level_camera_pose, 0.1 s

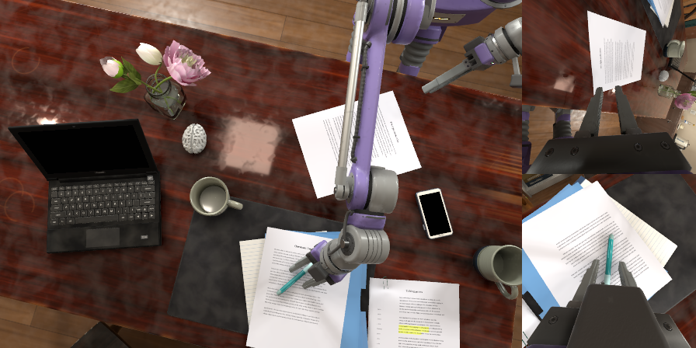R 95 886 -89, -39 87 -32, -63 0 77, 36. L 398 808 343, -60 76 -25, -70 -66 -29, 22. Camera 923, 0 99 17, 100 0 0
R524722228461587468437500577036 L599702336440576475430434471022

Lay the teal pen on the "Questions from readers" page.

R523714229
